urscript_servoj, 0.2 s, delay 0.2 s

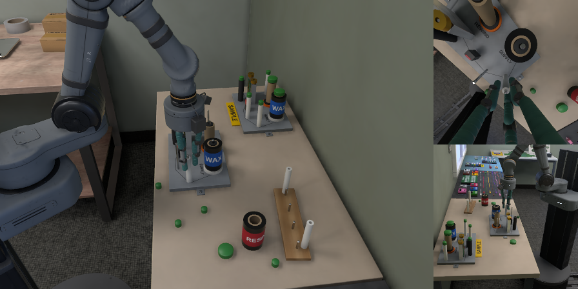R joints 2 31 11 136 -9 38 81, 424 -138 90, 0 0 -100, 83 -56 0, 24. Torso joints 711. Base. Camera 11 -723 718, 52 58 -62, 75 -66 0
servoj([0.0377, 0.5358, 0.1968, 2.3786, -0.1596, 0.6562, 1.4144])
rq_move(207)
set_torso([0.711])
set_base([0.000, 0.000, 0.0000])

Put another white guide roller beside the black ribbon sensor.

servoj([0.0719, 0.4869, 0.0884, 2.2185, -0.2640, 0.9823, 1.3321])
set_base([0.000, 0.000, 0.0001])
